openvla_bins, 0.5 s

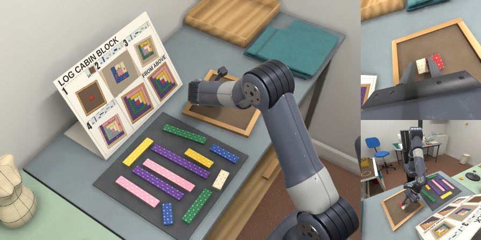R 137 -92 1472, 35 -4 93, 89 33 -32, 37. Base. Camera 1083, -2 -66 -75

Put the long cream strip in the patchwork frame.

127 141 98 128 127 136 86 128 128 128
